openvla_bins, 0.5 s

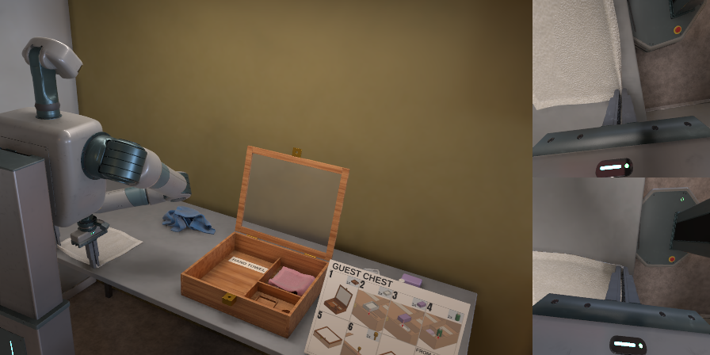R -667 335 1807, -2 90 44, -53 37 -76, 4. L -867 275 1919, -2 90 44, -54 36 -76, 4. Base. Camera 1064, 6 -92 -39

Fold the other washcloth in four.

157 65 147 108 122 139 0 157 65 146 108 123 139 0 128 128 128
